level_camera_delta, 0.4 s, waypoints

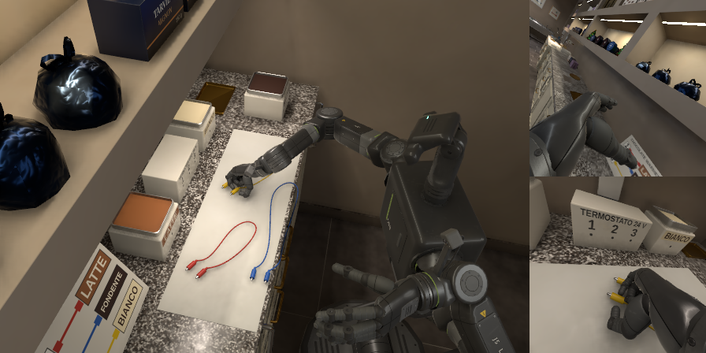R -45 1141 1045, -21 95 -23, -73 0 68, 12, tips 17 28 107, 17 66 107, 6 44 75, -10 40 66, -22 39 59. L 138 649 381, -94 16 31, 34 21 92, 96, tips 15 12 123, 21 -106 124, 4 -106 125, -13 -107 122, -28 -104 102. Base. Camera 2046, 3 71 70, 100 -4 0

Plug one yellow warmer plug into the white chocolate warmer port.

R504505497500500499501t500500500i500500500m500500500r500499500l500500500 L501500500 B500500500
